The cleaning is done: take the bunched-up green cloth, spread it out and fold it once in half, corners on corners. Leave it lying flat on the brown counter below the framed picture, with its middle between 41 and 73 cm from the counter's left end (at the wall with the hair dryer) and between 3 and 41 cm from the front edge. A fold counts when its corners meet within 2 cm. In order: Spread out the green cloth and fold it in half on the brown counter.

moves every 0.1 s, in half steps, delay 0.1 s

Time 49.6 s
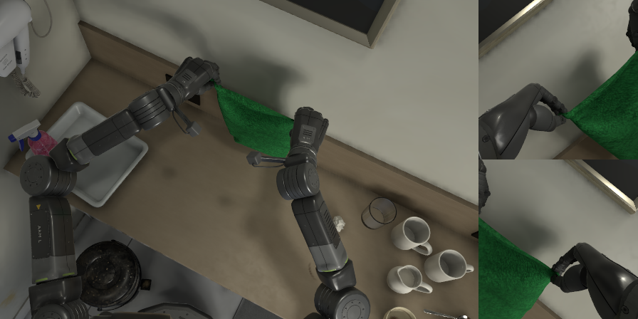C567 R553730377514581557520441578000t516537625i525547625m508549627r490543556l478542551e573747270 L499732404538581544450558436000t515463626i526450625m509448627r490458556l478458551e404743340

R489454476500486500500 L499540458475496479500
R484448474500484500500 L500550449470496475500
R482446473500484500500 L505554443467496474500
R476446475500484500500 L510554439465496474500e478532497
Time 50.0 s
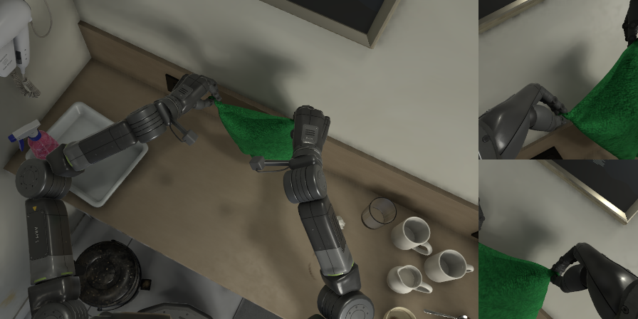C567 R550722373509581558512442580000t516537625i525547625m508549627r490543556l478542551e574743269 L499741395548582531460553425000t515463626i526451625m509448627r490458556l478458551e399748340

R472448476500484500500 L513550438465496474500t503472489e480530497
R466452478498482501500 L519546436465494474500e487530498
R465456479498482501500 L522544437465494474500e494534500
R462460482500482500500 L525542435465496474500e498534501
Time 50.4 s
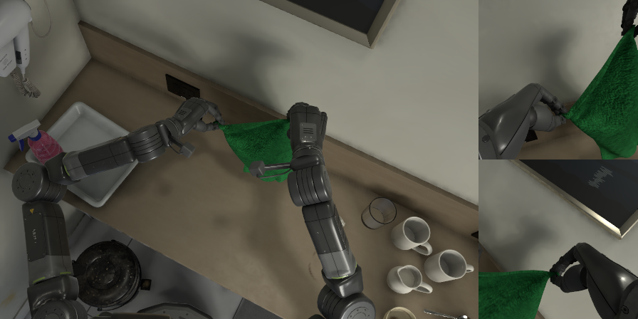C567 R544713369503582558503442582000t516537625i525547625m508549627r490543556l478542551e573738268 L503751383562577515471540413000t514463626i526451625m508448627r490458556l478458551e395755340

R459462481500484500500 L528538437467496474500e500534500
R457468482500484500500 L532534435467496474500
R458472483500484500500 L532526437470496475500
R461480487500486500500 L531522444472496481500
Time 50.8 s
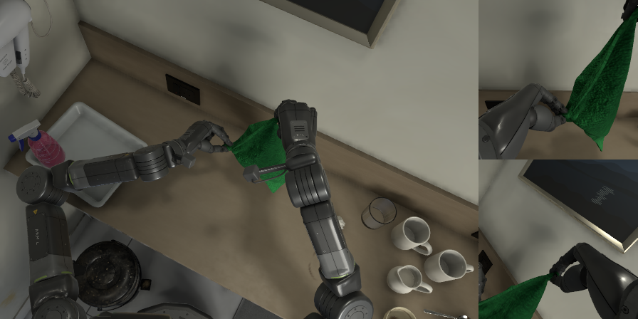C567 R536706366496582557494442582000t516537625i525547625m508549627r490543556l478542551e571734269 L509758370575567501480524405000t514463626i526451625m508448627r490458556l478458551e395761340

R466484489498488501500 L526516454477498483500
R475488490 L520510467483498489500
R485492493501496502500 L511506477491500493500
L504500488497500497500
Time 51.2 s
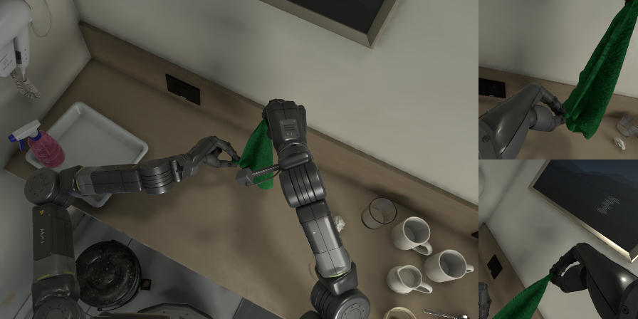C567 R530704364492582556489443582000t516537625i525547625m508549627r490543556l478542551e568732270 L514761362581558493483512402000t514463626i526451625m508448627r490458556l478458551e397767340

R499498496500498500500 L502498493499500498500
hold
L501498497
hold
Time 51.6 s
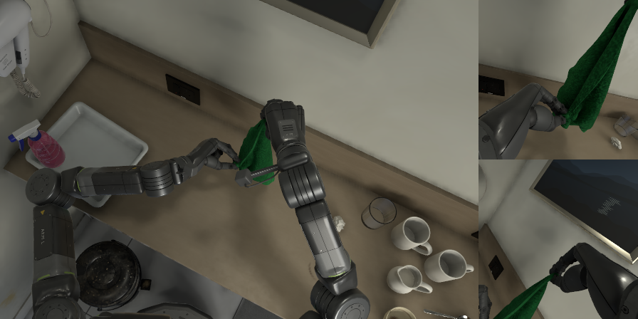C567 R529704364492582556488443581000t516537625i525547625m508549627r490543556l478542551e568732270 L514761361582557493484511402000t514463626i526451625m508448627r490458556l478458551e398767340

hold
hold
R502496495
hold
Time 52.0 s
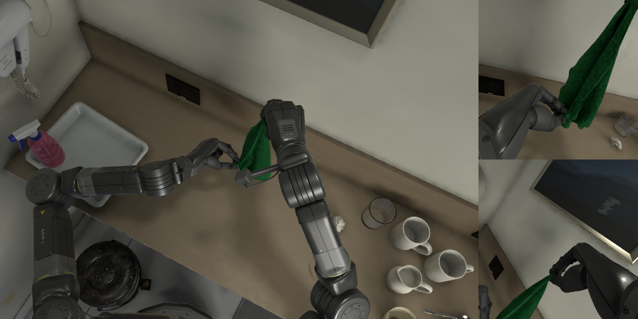C567 R529704364492582556488443581000t516537625i525547625m508549627r490543556l478542551e568732270 L514761361582557493483511402000t514463626i526451625m508448627r490458556l478458551e398767340

hold
hold
hold
hold
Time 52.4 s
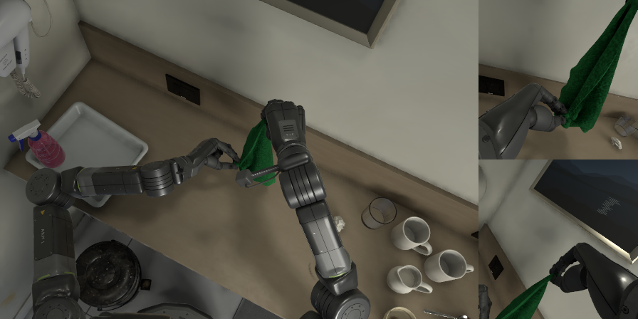C567 R529704364492582556488443581000t516537625i525547625m508549627r490543556l478542551e568732270 L514761361582557493483511402000t514463626i526451625m508448627r490458556l478458551e398767340

hold
hold
hold
hold
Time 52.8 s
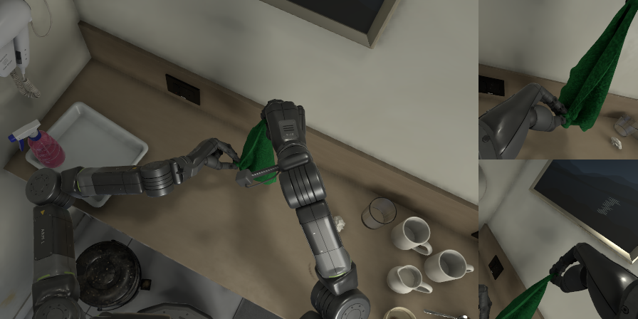C567 R529704364492582556488443581000t516537625i525547625m508549627r490543556l478542551e568732270 L514761361582557493483511402000t514463626i526451625m508448627r490458556l478458551e398767340

hold
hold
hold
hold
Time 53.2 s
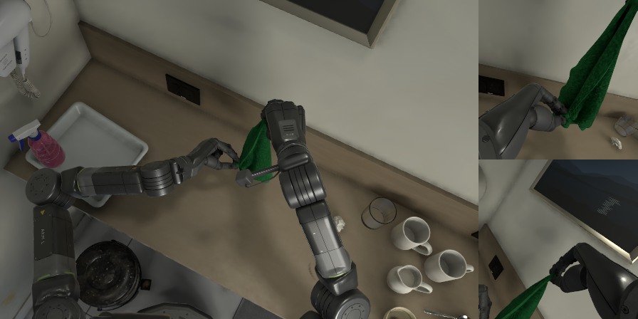C567 R529704364492582556488443581000t516537625i525547625m508549627r490543556l478542551e568732270 L514761361582557493483511402000t514463626i526451625m508448627r490458556l478458551e398767340

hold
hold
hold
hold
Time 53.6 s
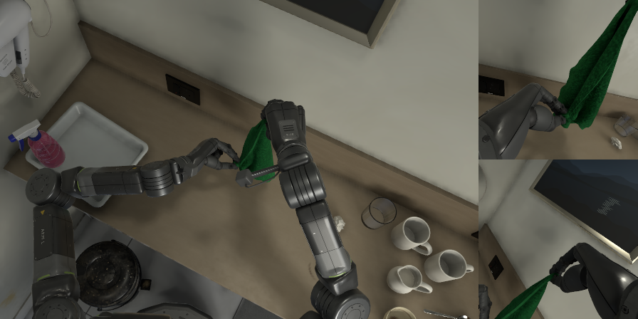C567 R529704364492582556488443581000t516537625i525547625m508549627r490543556l478542551e568732270 L514761361582557493483511402000t514463626i526451625m508448627r490458556l478458551e398767340

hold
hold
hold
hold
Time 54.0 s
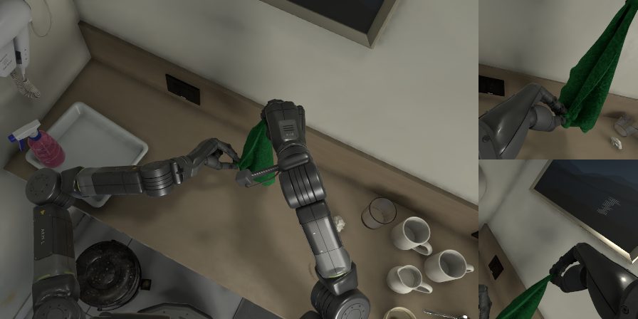C567 R529704364492582556488443581000t516537625i525547625m508549627r490543556l478542551e568732270 L514761361582557493483511402000t514463626i526451625m508448627r490458556l478458551e398767340

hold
Lt503476491i495508496m497510494
Lt502494497i499495501m498495498r500501502l500500502
Lt501516499i501478501m500478500r500502505l501503505
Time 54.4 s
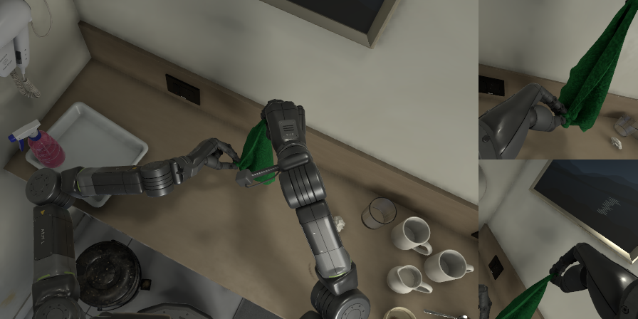C567 R529704364492582556488443581000t516537625i525547625m508549627r490543556l478542551e568732270 L514761361582557493483511402000t514463626i525450625m508447626r490458556l478458551e398767340

Lt501525499i501472500m499474499r500502509l501502505
Lt501527499i498474498m499476499l500501503
Lt500514499i498486499m499489499l500500502
Lt500504500m500497500r500500502l500501502
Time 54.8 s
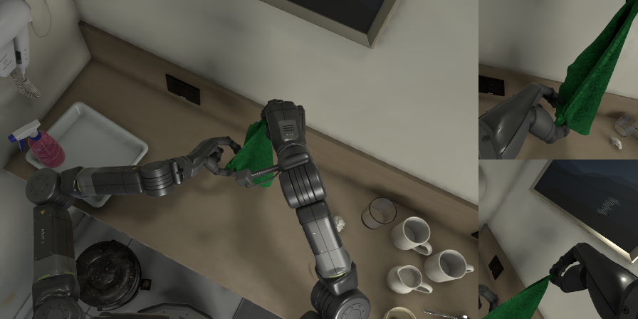C567 R529704364492582556488443581000t516537625i525547625m508549627r490543556l478542551e568732270 L514761361582557493483511402050t515486624i525421625m506420625r490460565l478461556e398767340

Lt500499500l501501502
Li500501500l501500502
Lt500499500
hold
